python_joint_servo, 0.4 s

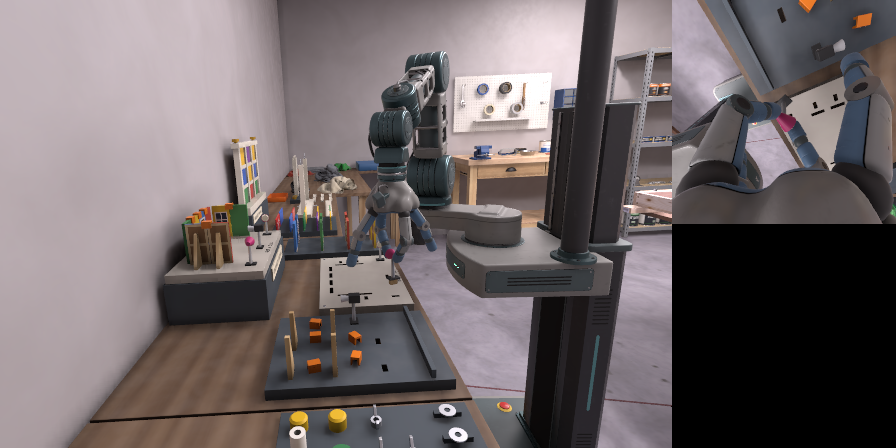R joints 28 -91 3 121 -1 56 130, 343 202 134, 0 1 -100, 42 -91 -1, 17, tips 0 -18 156, 97 0 155, 0 18 157, -101 0 154. Torso joints 571. Base. Camera 421 988 402, 5 -97 -24, -100 -4 -5
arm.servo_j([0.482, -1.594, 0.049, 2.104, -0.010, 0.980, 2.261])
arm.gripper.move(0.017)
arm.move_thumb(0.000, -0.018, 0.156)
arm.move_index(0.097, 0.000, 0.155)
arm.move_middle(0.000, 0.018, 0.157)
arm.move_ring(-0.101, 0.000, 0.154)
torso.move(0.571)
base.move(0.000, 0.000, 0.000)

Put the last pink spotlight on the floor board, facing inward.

arm.servo_j([0.623, -1.652, -0.020, 2.350, -0.009, 0.804, 2.530])
arm.gripper.move(0.002)
arm.move_thumb(0.000, 0.006, 0.141)
arm.move_index(0.097, 0.000, 0.156)
arm.move_middle(0.000, -0.022, 0.126)
arm.move_ring(-0.098, 0.000, 0.155)
